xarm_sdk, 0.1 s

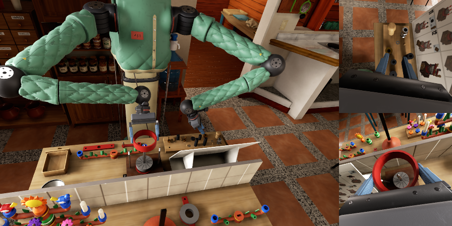R 629 -54 285, 71 0 -71, -1 -100 0, 106. L 444 333 110, 15 56 -82, 96 -26 0, 36. Base. Camera 1236 -126 975, -73 21 -65, 21 97 9
right.set_servo_cartesian([629.0, -53.6, 284.6, -180.0, -45.0, -0.3])
right.set_gripper_position(823)
left.set_servo_cartesian([444.4, 332.5, 110.4, -179.9, -35.1, 74.7])
left.set_gripper_position(281)
base.move(0.0, 0.0, 0.0)

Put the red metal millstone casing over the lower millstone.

right.set_servo_cartesian([629.4, -54.3, 283.9, -180.0, -45.0, -0.4])
right.set_gripper_position(750)
left.set_servo_cartesian([444.3, 331.8, 98.5, -180.0, -35.1, 74.5])
base.move(0.0, 0.1, 0.0)
